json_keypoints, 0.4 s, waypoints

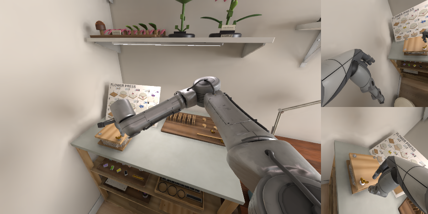R 647 -62 130, 6 -1 -100, 100 0 6, 13, tips 15 30 134, 17 71 136, 7 47 80, -11 43 71. L 508 303 380, 0 -1 -100, -100 0 0, 104, tips 9 10 133, 25 -112 135, 6 -113 135, -11 -113 131. Base. Head -27 30. Camera 135 -39 559, 77 -39 -51, -45 -89 0
{"right": {"points": [639.6, -60.5, 249.6, 630.6, -61.6, 128.8, 663.5, -61.6, 130.9], "thumb": [15.2, 30.1, 134.3], "index": [16.6, 71.2, 135.7], "middle": [7.1, 47.3, 79.6], "ring": [-10.8, 43.0, 70.9]}, "left": {"points": [507.7, 303.6, 500.2, 446.4, 302.8, 379.9, 570.1, 303.1, 380.5], "thumb": [8.8, 9.9, 133.1], "index": [24.9, -112.5, 134.8], "middle": [6.5, -112.6, 135.3], "ring": [-11.4, -113.3, 131.3]}, "base": [0.0, 0.0, 0.000], "head": [-0.467, 0.528]}

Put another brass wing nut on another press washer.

{"right": {"points": [639.9, -60.6, 299.5, 630.8, -61.8, 178.7, 663.9, -61.8, 180.8], "thumb": [15.1, 30.1, 134.2], "index": [16.5, 71.1, 135.5], "middle": [7.0, 47.4, 79.8], "ring": [-10.8, 43.0, 71.0]}, "left": {"points": [503.0, 302.8, 500.1, 440.8, 302.3, 380.3, 564.5, 302.7, 379.9]}, "base": [1.4, 0.0, 0.000]}
